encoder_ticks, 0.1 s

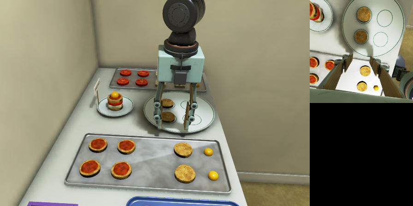R joints 24 34 127 -3 18 67, 571 -250 65, 0 -2 -100, -100 -3 0, 72. Torso joints 150. Camera 621 340 521, 2 -83 -55, -100 -4 3
2325,2431,3498,2018,2256,2806,72,150

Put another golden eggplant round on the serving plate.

2272,2420,3540,2037,2232,2841,72,150
